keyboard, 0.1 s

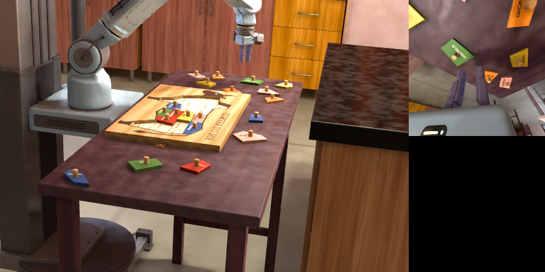R 164 477 2116, 0 100 -1, -77 0 -63, 20. Base. Camera 575, 2 35 94, 100 -5 0

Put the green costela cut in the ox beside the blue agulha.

> d12 f13 w8
